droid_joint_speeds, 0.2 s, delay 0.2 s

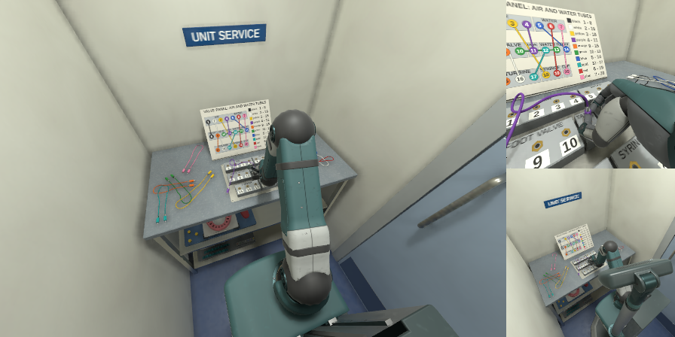R joints 10 38 125 -39 51, 622 -64 45, 52 38 -77, 66 -75 7, 2, tips 20 34 107, 19 56 108, 6 45 64. Torso joints 639. Base. Head -19 47. Camera 15 148 740, 65 -22 -73, -32 -95 0

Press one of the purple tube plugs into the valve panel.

[0.00, 0.05, 0.00, -0.05, 0.00, 1.00, 0.000, 0.000, 0.000, 0.000, 0.000, 0.000, 0.000, 0.000, -0.006, -0.001, 0.000, 0.000, 0.00, 0.00, 0.00]
